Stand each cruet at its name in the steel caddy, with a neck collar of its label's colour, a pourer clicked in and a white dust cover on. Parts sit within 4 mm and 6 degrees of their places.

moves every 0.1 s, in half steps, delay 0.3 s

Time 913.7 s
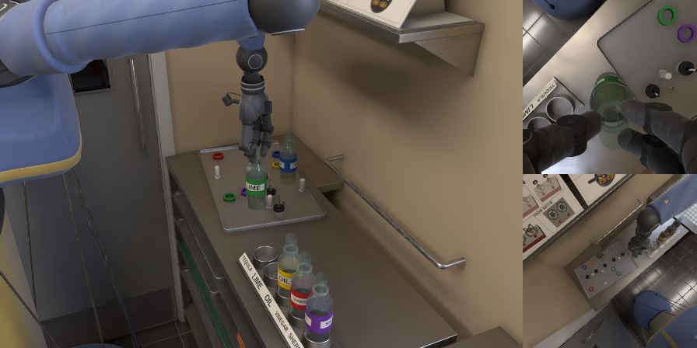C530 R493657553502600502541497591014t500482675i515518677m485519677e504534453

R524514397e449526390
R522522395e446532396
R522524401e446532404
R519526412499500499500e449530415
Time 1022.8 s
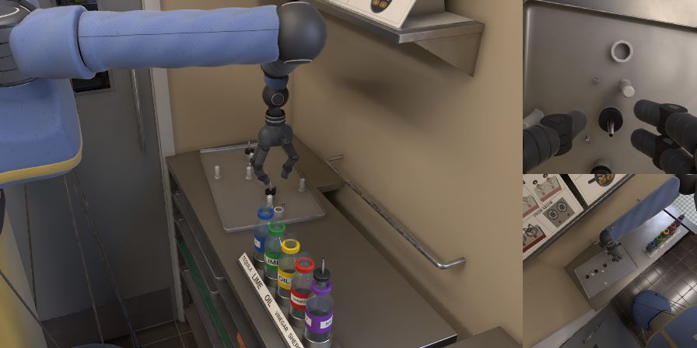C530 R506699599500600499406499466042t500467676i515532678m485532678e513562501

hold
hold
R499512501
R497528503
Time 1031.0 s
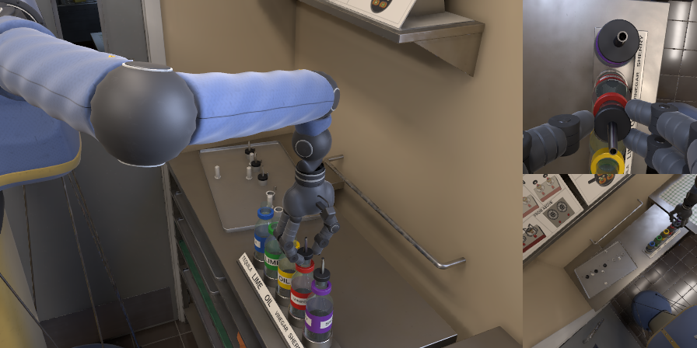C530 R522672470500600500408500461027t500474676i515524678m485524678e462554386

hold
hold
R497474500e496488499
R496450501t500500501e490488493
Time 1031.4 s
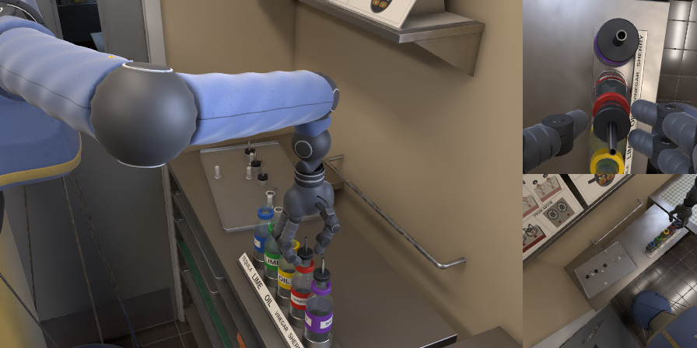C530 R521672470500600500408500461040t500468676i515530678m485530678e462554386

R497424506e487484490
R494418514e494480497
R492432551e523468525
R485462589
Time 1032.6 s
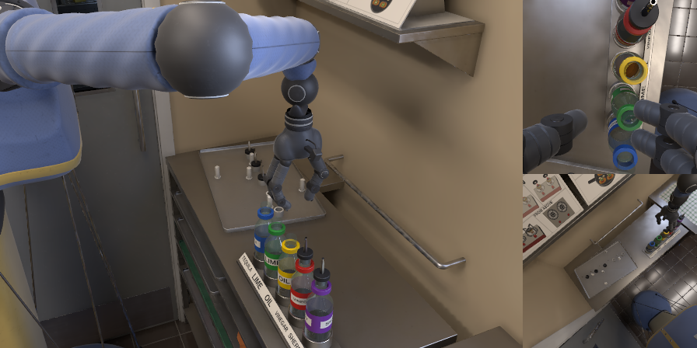C530 R517657502500600499408500461042t500467677i515532678m485532678e480540407

R481534608e553510592
R481532605501498499500
R482532603
R482534603
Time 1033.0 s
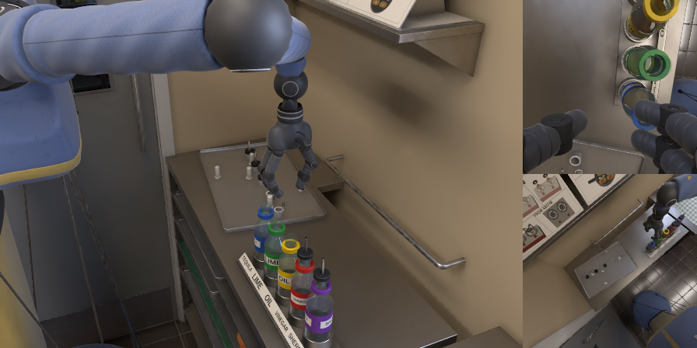C530 R513663525500600499408500460042t500467677i515532678m485532678e493539426

R481536605e539526600
R482536603e533520600
R482534606
R484534605501498499500
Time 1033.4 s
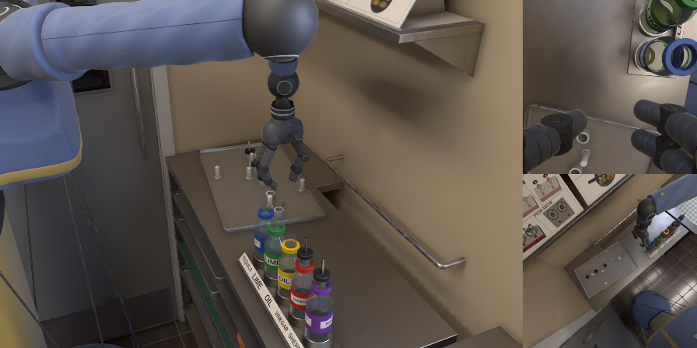C530 R510671547500600499409500459042t500467677i515532678m485532678e503542448

R482534603
R481534602e516532598
R481534605e512530599
R482534606e508532600
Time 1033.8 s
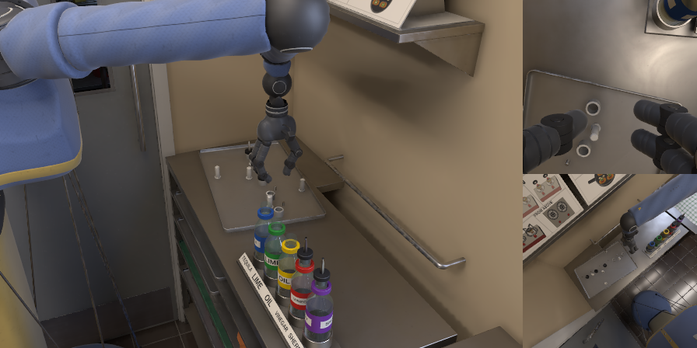C530 R507679569500600499409500459042t500467677i515532678m485532678e510547471

R481536605e503536599
R484534605501498499500e498536602
R482536603e493536600
R482534600
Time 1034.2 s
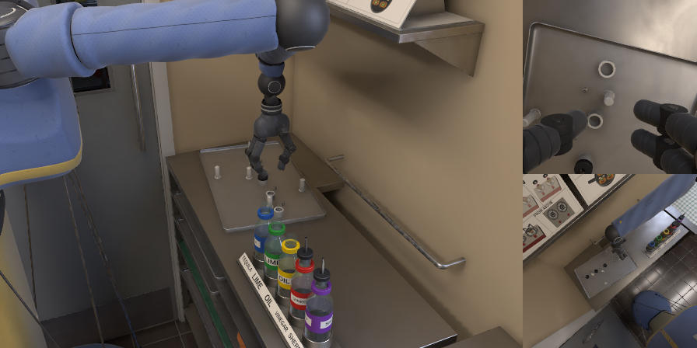C530 R503687590500600499409500458042t500467677i515532678m485532678e513553494

R483530593
R486526582
R488520564
R489516548
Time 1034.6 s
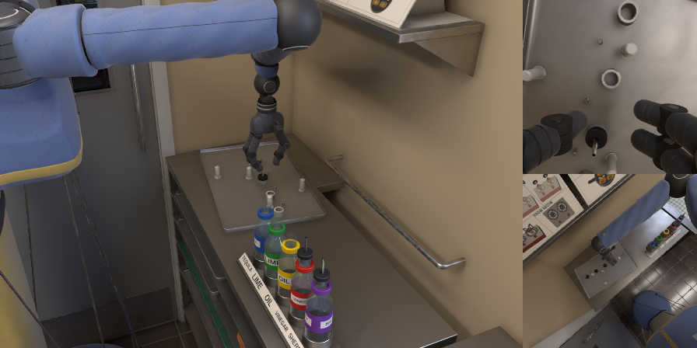C530 R500695612500600499409500458042t500467677i515532678m485532678e511560516

R494506525
R497500508
hold
hold
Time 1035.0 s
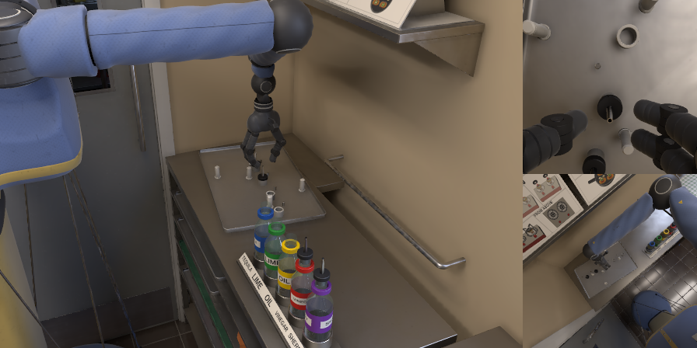C530 R498700626500600499409500458042t500467677i515532678m485532678e509565529

R496512501500498500500
R496530501
R496542501e497530511
R497546500e497532511
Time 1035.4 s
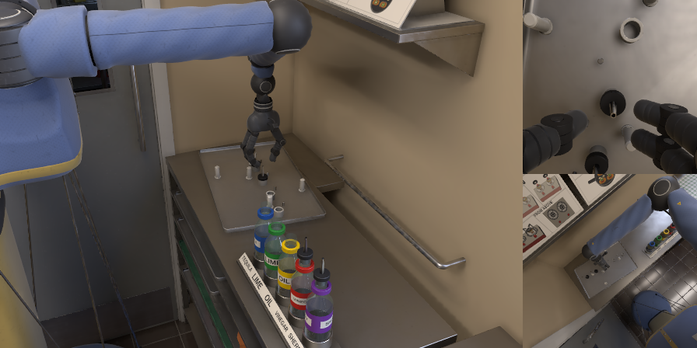C530 R498700627500600500409500458042t500467677i515532678m485532678e508566530

R497544500e497532508
R496540499t500505500i500496501m500497501e497532506
R497528500m500496501e497522503
R496520501t500506500i500495500m500496500
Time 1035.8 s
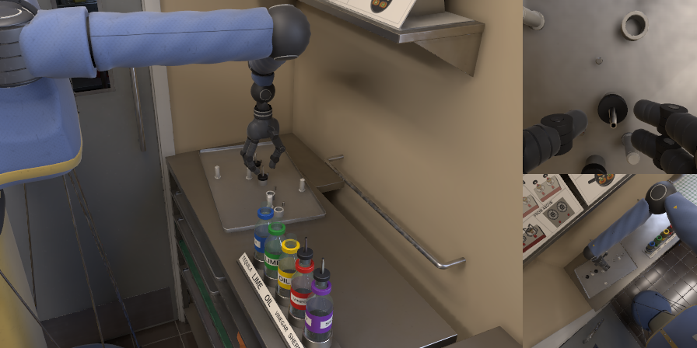C530 R498708627500600500410500457042t500467677i515532678m485532678e508570532

R496512501t500505500i500494500m500494500
Rt500505500i500494500m500494500
Rt500505500i500494500m500495500
Rt500500499i500499500m500498500
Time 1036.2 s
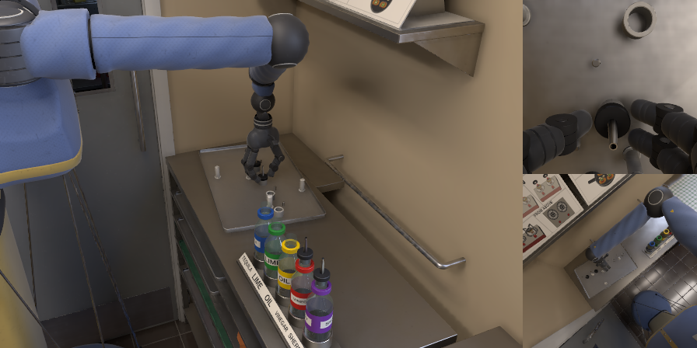C530 R497715627500600500410500457034t500472677i515528679m485529678e507575533

Rt500510496i500492497m500493497
Rt500519492i500485494m500486495
Rt500526489i500479492m500481493
hold
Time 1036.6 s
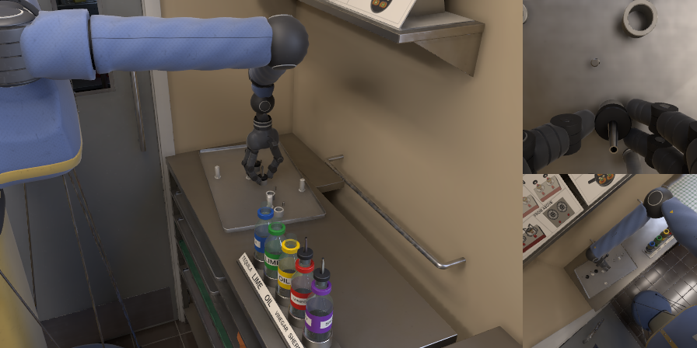C530 R497716627500600500410500457027t500475677i515525679m485525679e507576533

hold
R497474500
R497452497
R500436475t500521491i500482493m500484494
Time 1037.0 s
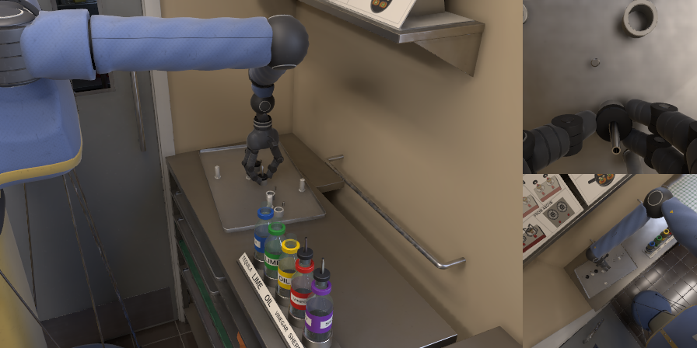C530 R497716627500600500410500457023t500477676i515524678m485523678e507576533

R504436448500502500500t500516494i500486495m500487496
R508440421t500518494i500485495
R509448408t500520492i500483494m500485495e517456412
R509452402t500523491i500481493m500483494
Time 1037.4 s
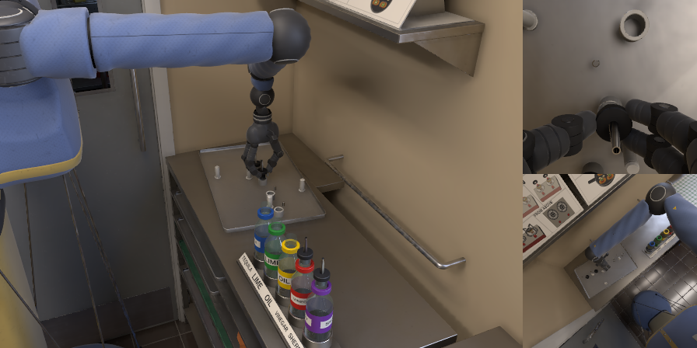C530 R497708625500600500410500457023t500477676i515524678m485523678e509571529

R511452401t500524489i500480492m500482493
R508456398499502501500t500524490
R509452400
R509452400e495464400
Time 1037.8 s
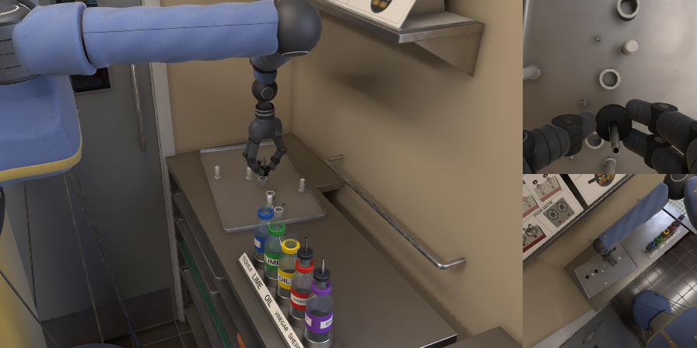C530 R500697607501600501409501458024t500477676i515524678m485523678e512561511

R509454400e491464398
R508454401e487468397
R511452401499502501500e483468398
R511454398
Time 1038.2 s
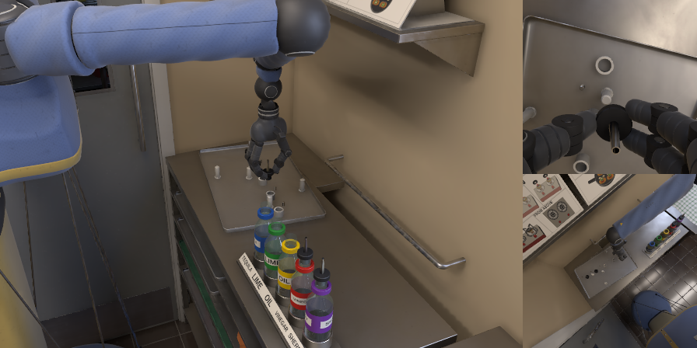C530 R502688585501600501409501458023t500478676i515523678m485523678e513553488

R509454402
R509454402
R509454400e464476397
R509454400497502500500
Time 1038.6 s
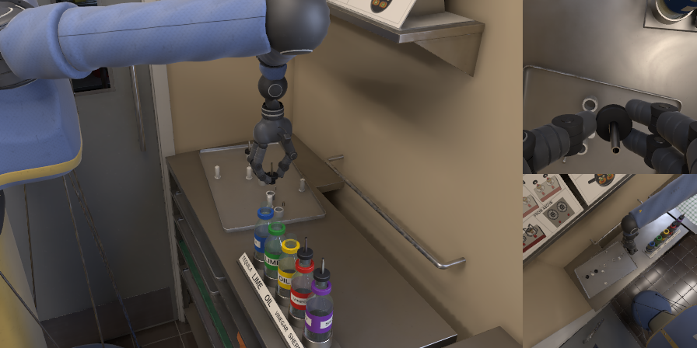C530 R505678564501600501409501459023t500478676i515523678m485523678e509546465

R508458401
R509464397
R511470395e446496396
R511476392499502501500e442500397
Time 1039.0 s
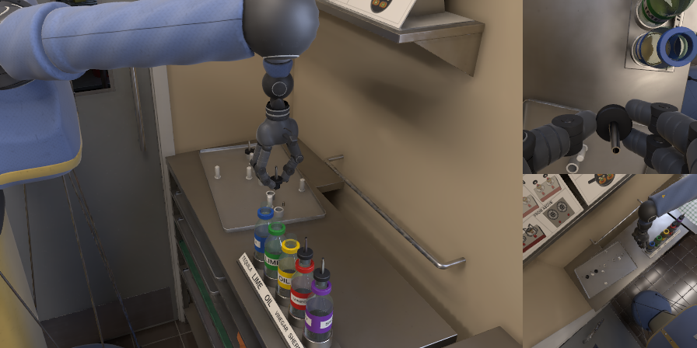C530 R508669543501600501409501459023t500478676i515523678m485523678e501541443

R511482392e439506400
R509490394t500521491i500482493m500484494
R511496395t500523490i500480493m500482494
R509502402
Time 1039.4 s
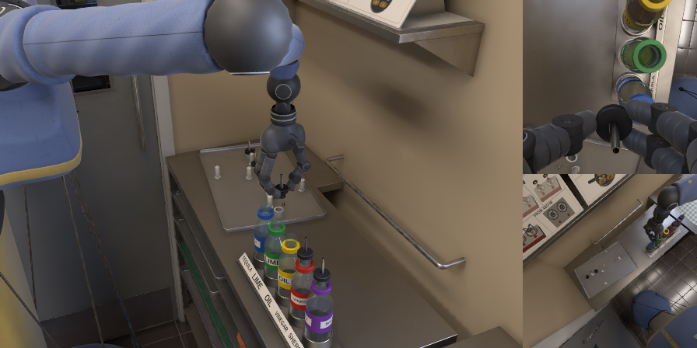C530 R510663520500600501408501460023t500478676i515523678m485523678e490540420

R508506415t500521491i500482493m500484494
R504510434t500523490i500480492m500482493e459520451
R503508452t500518493i500484494m500486495e472514469
R501502476i500485495e486506486
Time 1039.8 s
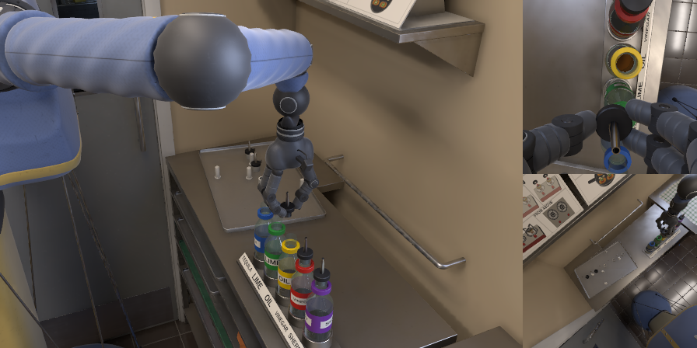C530 R513662498500600501408500460023t500478676i515523678m485523678e476545401

Rt500516494m500487496
hold
hold
hold
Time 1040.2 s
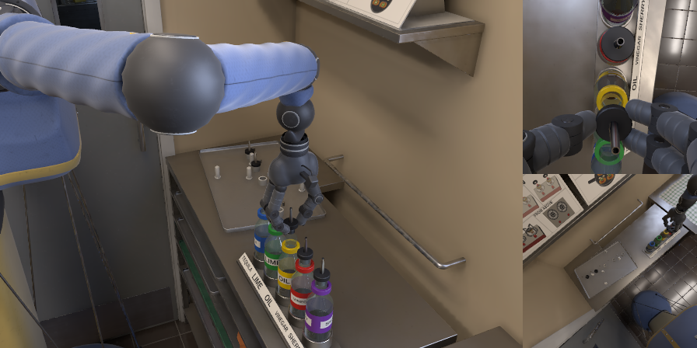C530 R514665487500600500408500460024t500477676i515524678m485523678e470547394

R496498501
R497500500
R499504501
R499506501
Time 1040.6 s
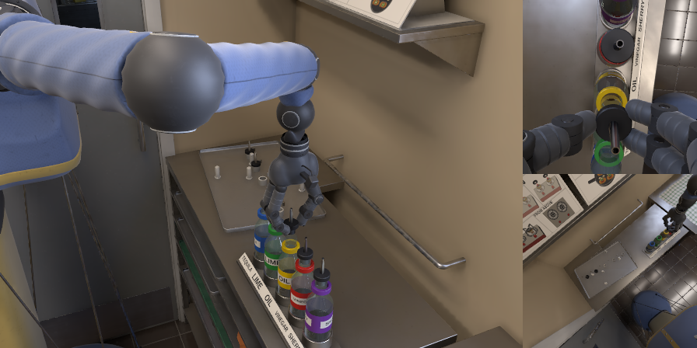C530 R515664487500600500408500461024t500477676i515524678m485523678e470547394

R497508503
R497508503
R496508501
R497508500
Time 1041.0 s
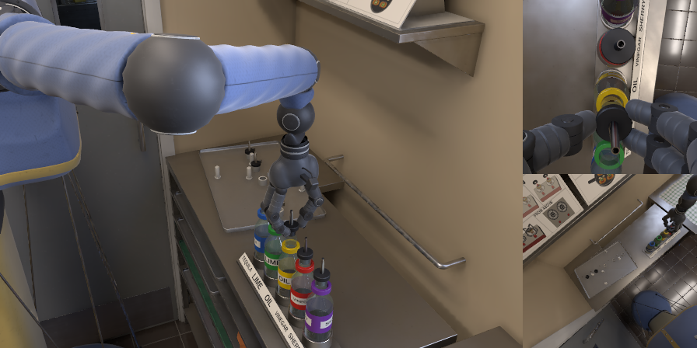C530 R515666487500600500408500461024t500477676i515524678m485523678e470548394

R497508500
R497508503
R497508503
R496508501
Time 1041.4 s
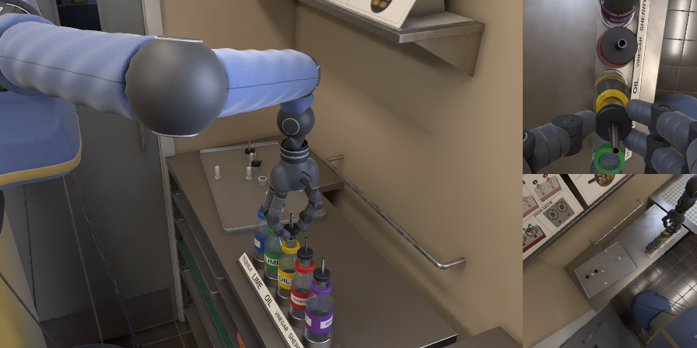C530 R515668487500600500408500461024t500477676i515524678m485523678e471549394

R496510501
R496510501
R497508500
R497508500
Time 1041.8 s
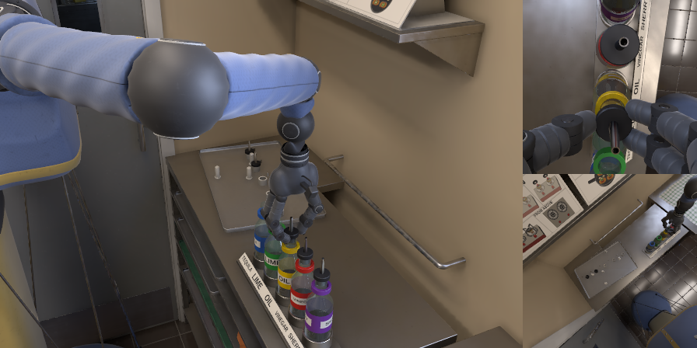C530 R515671487500600500408500461024t500477676i515524678m485523678e471549395

R497512500t500519493i500484495m500485495
R497514500t500521491i500482494m500484494
R497516500t500524490i500480493m500482494
hold
